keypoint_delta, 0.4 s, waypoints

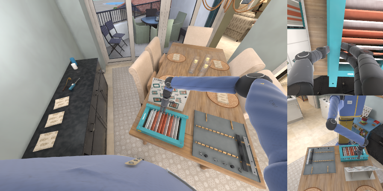R 201 861 550, 1 100 -1, -37 -1 -93, 28, tips 0 -26 176, 15 24 178, -15 24 178. Base. Camera 975, 0 76 65, 100 0 0

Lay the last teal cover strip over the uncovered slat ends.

R497510501494499487505500515t500521491i500483494m500482494 B500500500
